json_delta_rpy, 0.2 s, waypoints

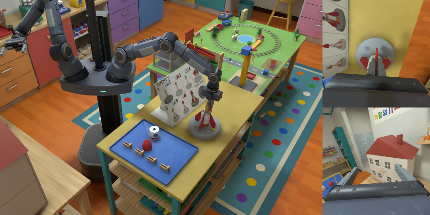R 185 -436 430, 98 18 -7, 17 -98 -10, 110. L 283 729 160, 1 -1 -100, 54 84 0, 5. Base. Camera 1674 497 1328, -76 -3 -65, -5 100 0

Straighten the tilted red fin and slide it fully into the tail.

{"right": {"position": {"x": -0.1, "y": 0.2, "z": 0.1}}, "left": {"position": {"x": -0.6, "y": 0.6, "z": -5.9}, "rotation": {"roll": 0.0, "pitch": 0.4, "yaw": 0.0}, "grip": 0.00}, "base": {"forward": 0.0, "left": -0.1, "turn_left": 0.0}}
